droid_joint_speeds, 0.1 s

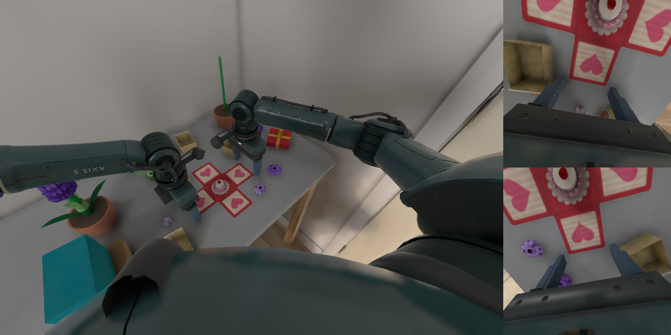R joints 58 33 -67 86 63 -92 -64, 501 -178 783, 0 -1 -100, 94 35 0, 80. L joints 86 16 -110 94 -96 69 10, 424 26 781, 0 -1 -100, -94 -35 0, 80. Torso joints 349. Base. Camera 101 -29 1272, 59 -25 -77, -38 -92 0

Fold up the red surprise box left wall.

[-0.05, -0.04, -0.03, -0.10, -0.03, 0.08, -0.03, 0.30, -0.09, -0.02, -0.02, -0.07, -0.08, -0.04, -0.01, 0.30, 0.004, 0.000, 0.000, 0.00]
